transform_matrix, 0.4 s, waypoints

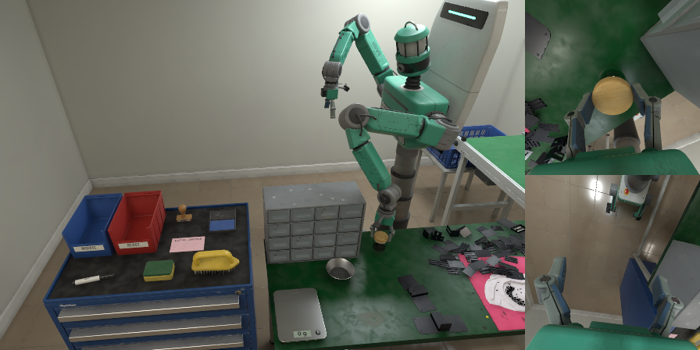R 385 -111 455, 0 0 -100, 0 100 0, 116. L 258 414 97, 1 0 -100, 87 -50 1, 57. Base. Camera 804 1527 1145, -4 -85 -53, -100 7 -4
right matrix: -1.000 -0.001 -0.002 0.385 -0.001 1.000 -0.001 -0.111 0.002 -0.001 -1.000 0.455; gripper: 0.116
left matrix: 0.499 0.866 0.009 0.258 0.866 -0.499 0.003 0.414 0.007 0.006 -1.000 0.097; gripper: 0.057
base: 0.000 0.000 0.000

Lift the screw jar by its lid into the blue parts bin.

right matrix: -1.000 -0.001 -0.001 0.385 -0.001 1.000 -0.001 -0.111 0.001 -0.001 -1.000 0.525
left matrix: 0.499 0.867 0.008 0.259 0.867 -0.499 0.002 0.416 0.006 0.005 -1.000 0.180; gripper: 0.048
